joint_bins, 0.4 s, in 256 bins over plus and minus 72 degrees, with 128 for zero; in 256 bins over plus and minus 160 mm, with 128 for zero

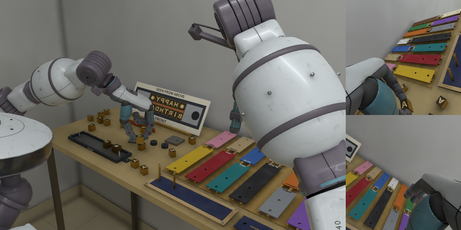R joints 163 62 -62 109 -88 110 -133, 651 -321 286, 0 0 -100, 100 0 0, 119, tips 21 -14 152, 30 130 154, 6 130 155. L joints 144 50 -65 122 88 -82 37, 688 75 101, 3 -3 -100, -79 61 -4, 7, tips 22 -38 153, 24 -77 154, 9 -54 81. Torso joints 79. Base. Camera 24 -616 562, 71 59 -38, 64 -77 1

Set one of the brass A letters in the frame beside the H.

128 128 128 128 128 128 128 255 128 128 128 128 128 128 128 128 128 136 143 126 134 121 111 156 0 128 128 128 128 128 128 128 127 127 128 128 128 128
